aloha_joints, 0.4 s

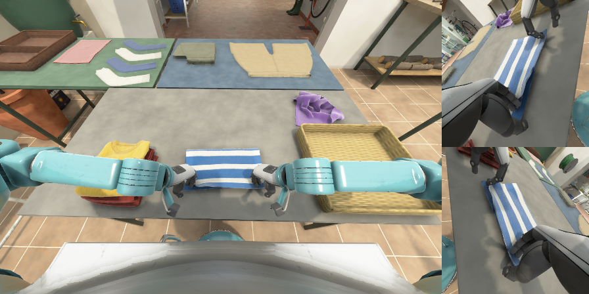R joints 62 52 -89 142 34 -78 60, 307 -139 839, -18 -11 -98, 83 51 -21, 30, tips 15 24 125, 21 69 125, 4 70 125. L joints 70 47 -97 142 34 -78 68, 306 119 840, -18 11 -98, -83 51 21, 29, tips 15 -24 124, 21 -69 126, 4 -69 126. Torso joints 288. Base. Head 0 56. Camera 146 0 1331, 56 0 -83, 0 -100 0
[1.227, 0.823, -1.701, 2.472, 0.585, -1.362, 1.183, 0.31, 0.015, -0.024, 0.124, 0.021, -0.069, 0.126, 0.004, -0.069, 0.126, 1.091, 0.914, -1.557, 2.486, 0.588, -1.356, 1.055, 0.31, 0.015, 0.024, 0.125, 0.021, 0.069, 0.125, 0.004, 0.070, 0.125, 0.288, 0.000, 0.000, 0.000, 0.001, 0.979]

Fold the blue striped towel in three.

[1.300, 0.845, -1.663, 2.502, 0.753, -1.376, 1.098, 0.31, 0.015, -0.023, 0.124, 0.021, -0.069, 0.126, 0.004, -0.069, 0.125, 1.165, 0.936, -1.518, 2.509, 0.760, -1.379, 0.967, 0.31, 0.015, 0.024, 0.124, 0.021, 0.070, 0.125, 0.004, 0.070, 0.125, 0.288, 0.000, 0.000, 0.000, 0.003, 0.977]
